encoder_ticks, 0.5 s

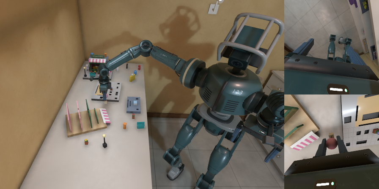R joints -40 111 4 67 123 -64 21, 384 -637 859, 0 1 -100, -69 -72 -1, 33. L joints -26 135 51 113 132 -87 52, 360 211 1110, 0 0 -100, 0 -100 0, 110. Torso joints 342. Base. Camera 943 166 1624, -61 -51 -60, -68 73 7
1594,3308,2092,2810,3446,1318,2289,33,1752,3581,2632,3336,3550,1054,2638,110,342,0,0,2048

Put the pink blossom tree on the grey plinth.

1967,3269,1774,2843,3407,1269,2227,28,1751,3581,2631,3338,3550,1055,2639,110,343,0,0,2048
